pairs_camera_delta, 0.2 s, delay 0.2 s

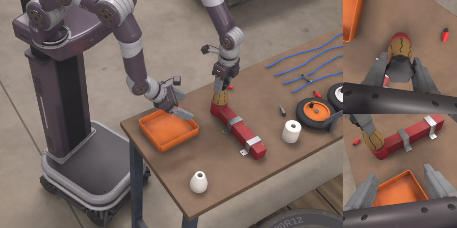R 48 -26 1786, 69 33 64, 24 74 -63, 86. L 185 -103 1865, -6 66 75, 66 -54 53, 46. Base. Camera 1461, 5 -66 -75

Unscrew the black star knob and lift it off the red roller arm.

R: position x=+0 y=+0 z=+0 | L: position x=+1 y=-2 z=-3 rotation rx=+3.3 ry=-33.2 rz=-38.8 grip=-10 | base forward=+0 left=+0 turn_left=+0.0
